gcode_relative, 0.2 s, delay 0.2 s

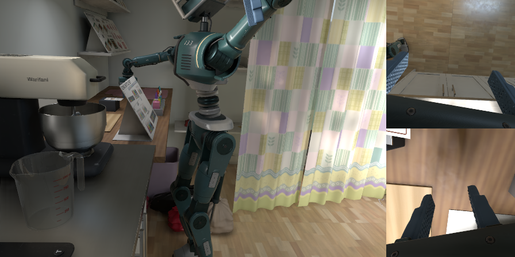R 299 -572 970, 0 -1 -100, -100 -4 0, 47. L 143 607 1383, -29 13 -95, 42 91 0, 110. Base. Camera 533 1240 1321, -34 -89 -30, -94 34 5

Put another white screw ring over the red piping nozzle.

T1 G91 G1 X24.6 Y25.4 Z-6.0 A0.0 B-0.3 C14.8 S46.7
